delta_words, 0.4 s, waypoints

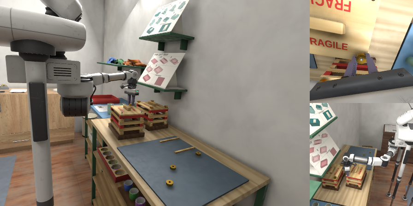R -157 306 1295, 0 100 0, -79 0 61, 27. Base. Camera 490, 2 21 98, 100 -9 0

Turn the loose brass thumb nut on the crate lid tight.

R right 1 up 2 tipaway 0 open 10 B500500500
